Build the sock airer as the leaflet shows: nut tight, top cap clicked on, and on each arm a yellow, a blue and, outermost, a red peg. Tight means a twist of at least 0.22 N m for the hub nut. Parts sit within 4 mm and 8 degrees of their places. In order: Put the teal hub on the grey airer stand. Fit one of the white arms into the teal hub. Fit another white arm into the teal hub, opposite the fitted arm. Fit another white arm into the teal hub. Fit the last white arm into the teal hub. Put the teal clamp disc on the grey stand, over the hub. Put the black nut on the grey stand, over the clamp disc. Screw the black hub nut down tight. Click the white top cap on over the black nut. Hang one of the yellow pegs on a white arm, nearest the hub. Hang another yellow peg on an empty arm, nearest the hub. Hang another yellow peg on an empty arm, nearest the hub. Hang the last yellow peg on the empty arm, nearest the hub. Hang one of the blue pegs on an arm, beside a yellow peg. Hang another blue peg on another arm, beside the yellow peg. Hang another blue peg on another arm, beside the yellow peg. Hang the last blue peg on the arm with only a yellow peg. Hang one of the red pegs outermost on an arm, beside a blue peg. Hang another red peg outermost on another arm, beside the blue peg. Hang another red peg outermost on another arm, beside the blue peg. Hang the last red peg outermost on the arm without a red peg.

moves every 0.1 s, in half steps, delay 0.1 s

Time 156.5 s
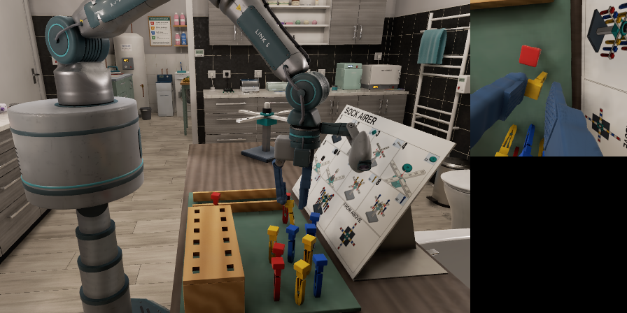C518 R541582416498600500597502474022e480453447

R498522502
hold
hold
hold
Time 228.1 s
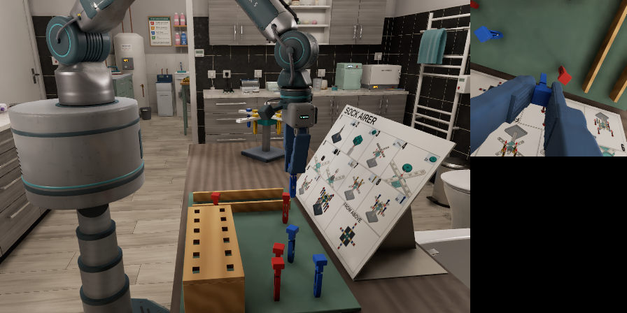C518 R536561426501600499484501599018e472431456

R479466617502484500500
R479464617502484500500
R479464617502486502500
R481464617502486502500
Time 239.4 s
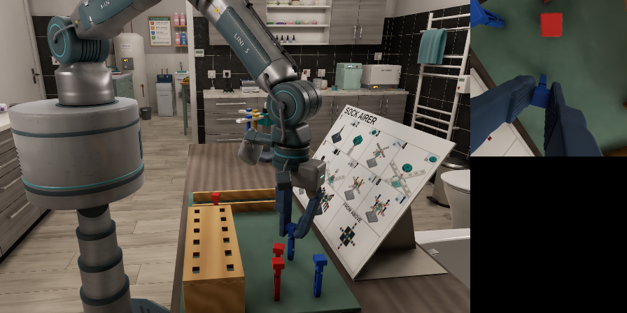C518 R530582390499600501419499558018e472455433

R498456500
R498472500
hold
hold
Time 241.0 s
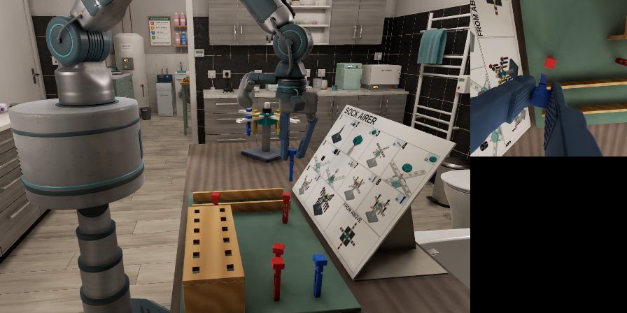C518 R537557438499600499402499521018e471427463

R516462623502470500500
R514462624502470500500
R514462622502470500500
R514466622502470500500
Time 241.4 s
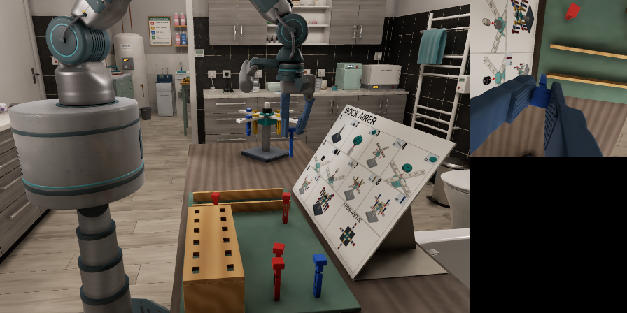C518 R540550464499600499400499499018e470422477

R516468623500470502500
R516472625500470502500
R516474625502470500500
R516478625502470500500
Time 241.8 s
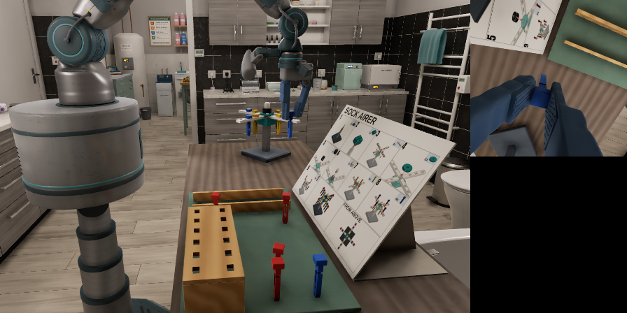C518 R544544489498600499403498477018e470420490

R516482623502470500500
R516488625502470500500
R516490625502468500500
R516494627502468500500
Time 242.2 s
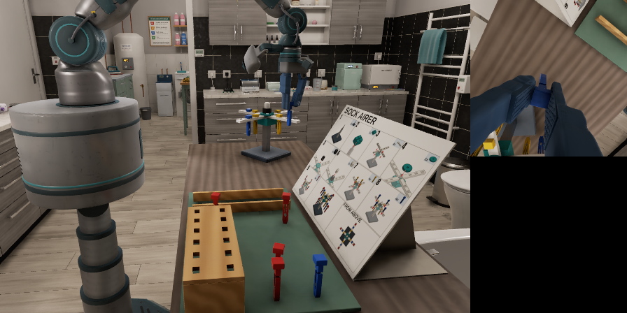C518 R548542515498600499410498456018e471423503

R514496626502470500500
R514498622502472500500
R513496612502474500500
R508498586502478500500
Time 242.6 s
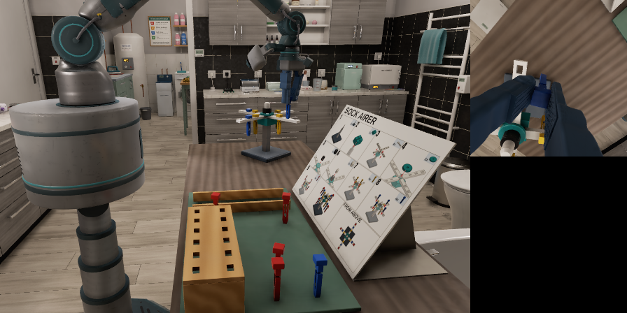C518 R551541540498600498421497438018e474429516

R505498556502486500500
R501498526502494498500
hold
hold
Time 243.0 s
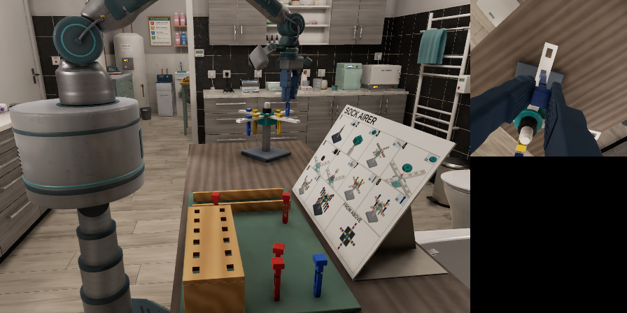C518 R552542548498600499426498433018e474431520

R498496498500500500500
hold
R498500500
R498508500
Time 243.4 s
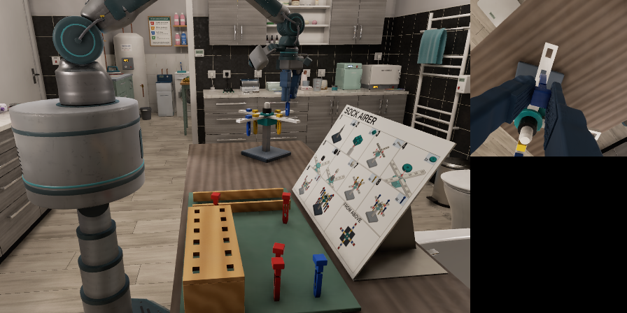C518 R552542548498600499426498433018e474432520

R500518498
R500524498
R498528500
R496544500
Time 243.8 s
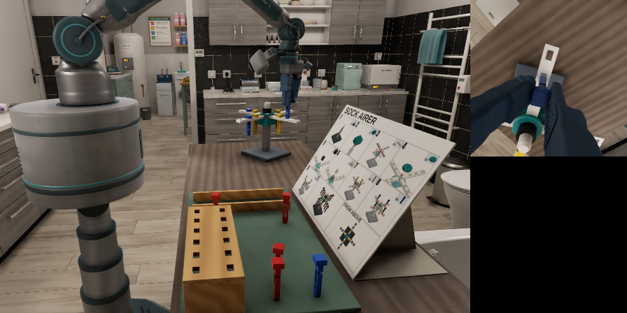C518 R553547548498600499426498433018e476434520

R496556500
R498552500
R498536500
R498516498
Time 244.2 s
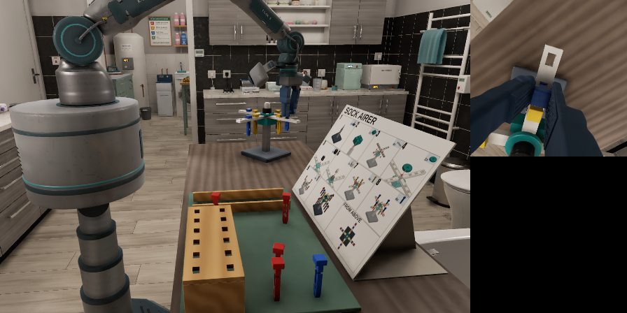C518 R552557548498600499426498433018e479439521

hold
hold
R498498498500500500514
R498498498500500500508
hold
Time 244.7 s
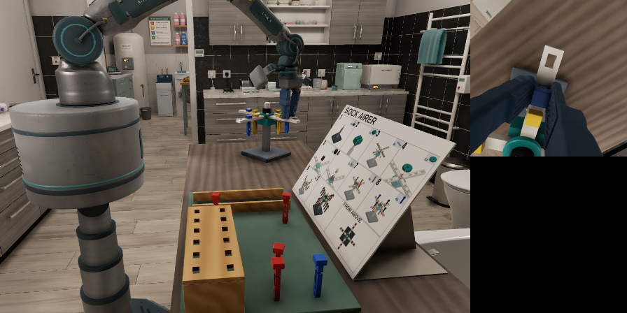C518 R552558548498600499426498433022e479440521

hold
hold
hold
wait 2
R496488500
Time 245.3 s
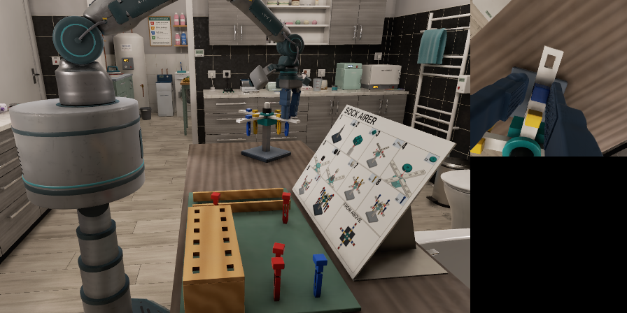C518 R552558548498600499426498433026e479440521

R496470498
R496456492
R493452480500502500500
R494462454498506500500
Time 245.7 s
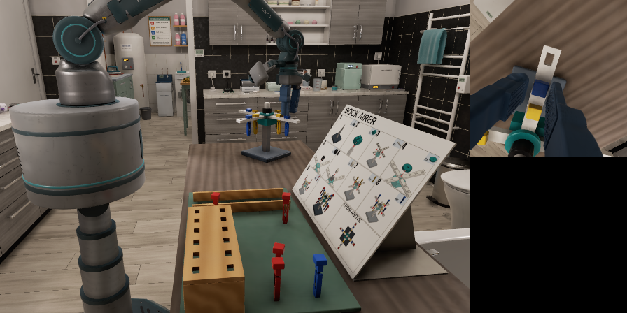C518 R552552547498600499426498433026e477435520

R492480418494508498500
R489498390492510498500
R488508378492510498500
R488514374492512498505
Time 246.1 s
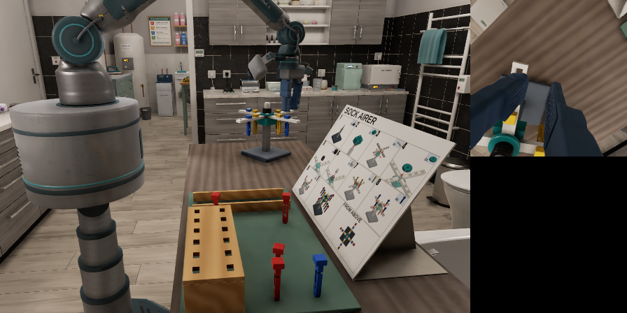C518 R551549529499600496422496438026e475429510

R488516374492512498500
R486516374490512498500
R488516374490512498497
R488516374490512496500
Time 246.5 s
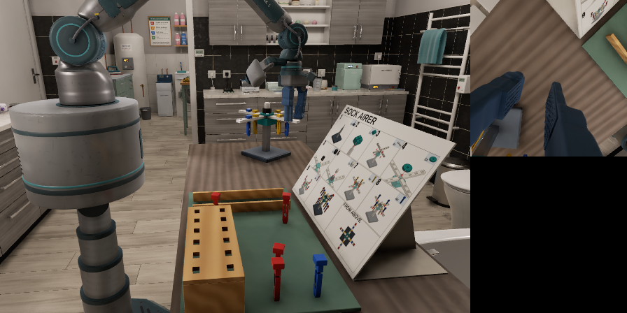C518 R549553503499600490417494445031e476428499

R486516374490512496500
R486514374490512496500
R486514374490512496500
R488514374492512496500
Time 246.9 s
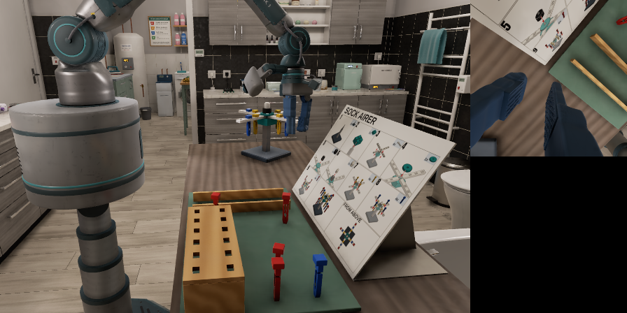C518 R547557477501599485412493453028e476428487

R488516374492512496500
R488516374490510496500
R486516376490510496500
R488514376490512496500
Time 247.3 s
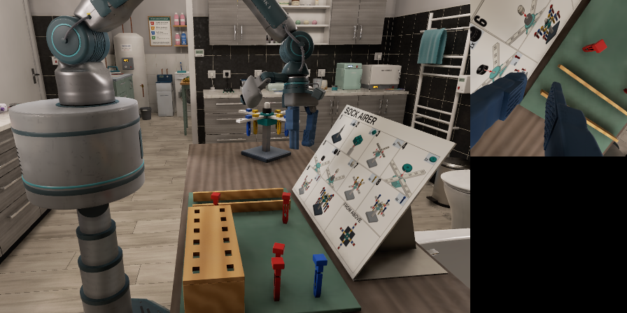C518 R545561450501598479408493460028e477431474

R488514374490512496500
R488516374490512494500
R488514374490512494500
R488514374490512494500
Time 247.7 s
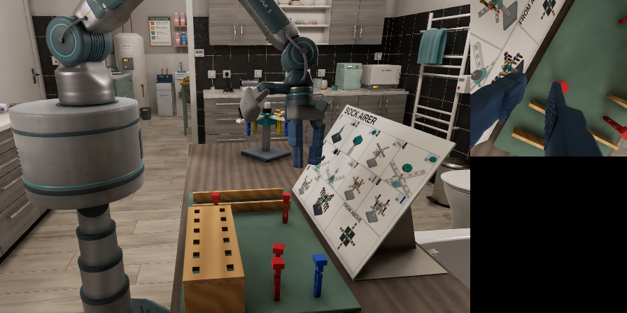C518 R543565424502596474405494469028e477436461

R488514374490510494500
R488516376492510494500
R488514376492512494500
R488514374490512494500
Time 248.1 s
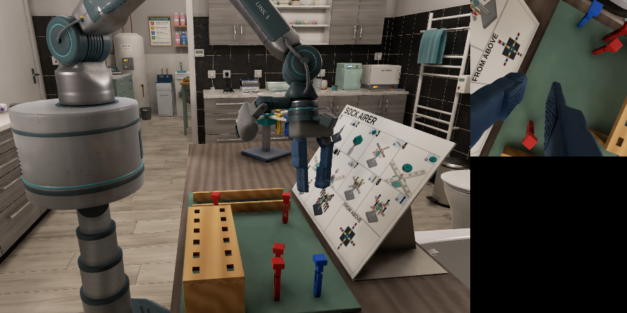C518 R541569398503595469403495477028e476443448

R488514374490510494500
R488514378490510494500
R489512384492510492500
R492510404492508494500
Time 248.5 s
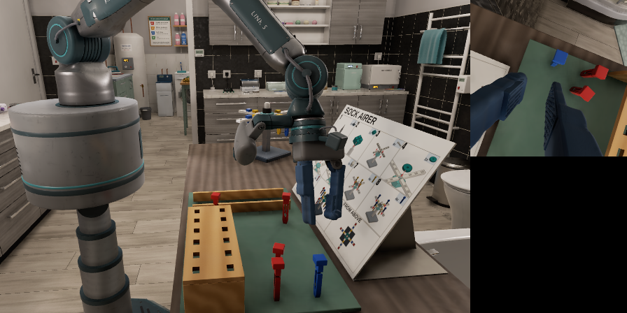C518 R539572372503593463401497485028e474454436

R495506430494506496500
R496502460496504496500
R497498484
hold
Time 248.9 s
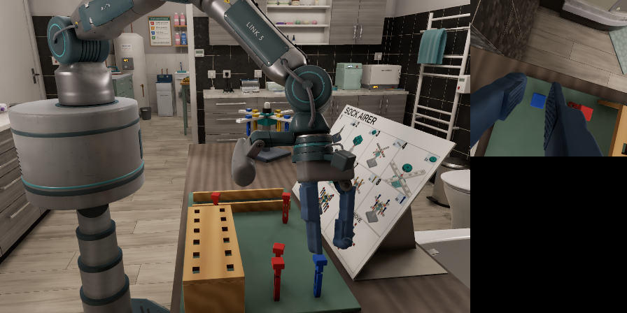C518 R538574359504592461401500489028e473459432

hold
hold
R496516502498500500500
R494534504
